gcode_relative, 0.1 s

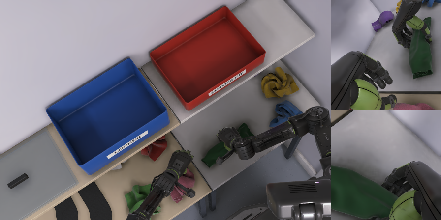R 450 -69 15, 1 -1 -100, 100 -5 1, 49, tips 15 9 124, 21 73 126, 4 73 125, -13 73 122, -28 71 109. L 454 120 87, 13 -22 -97, -48 84 -26, 18, tips 15 -30 125, 21 -63 125, 4 -64 125, -13 -63 122, -28 -66 109. Base. Camera -11 321 1932, 36 -13 -92, -55 -83 -10

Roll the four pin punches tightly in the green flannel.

T1 G91 G1 X4.3 Y0.0 Z0.4 A0.0 B0.0 C0.0 S38.9
T1 M100 (index) 0.0 -2.0 0.0
T1 M100 (middle) 0.0 -1.5 0.0
T1 M100 (ring) 0.0 -1.5 0.0
T1 M100 (little) -0.1 -1.7 0.0
T2 G91 G1 X0.0 Y0.0 Z0.0 A0.0 B0.0 C0.0 S18.3
